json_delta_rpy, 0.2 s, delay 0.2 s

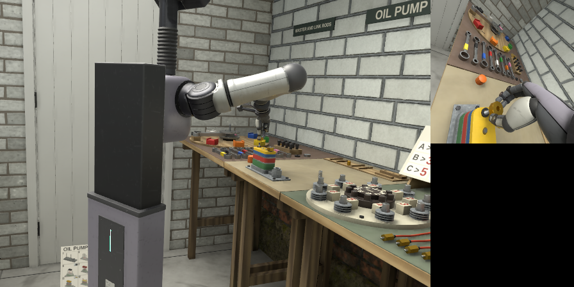R 513 -105 990, 0 0 -100, 96 29 0, 21, tips 12 23 104, 20 56 105, 5 56 105, -9 36 46. Base. Camera -834 -907 1203, 78 60 -16, 62 -78 6

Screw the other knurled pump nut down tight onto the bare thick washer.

{"arm": {"grip": 0.08}}
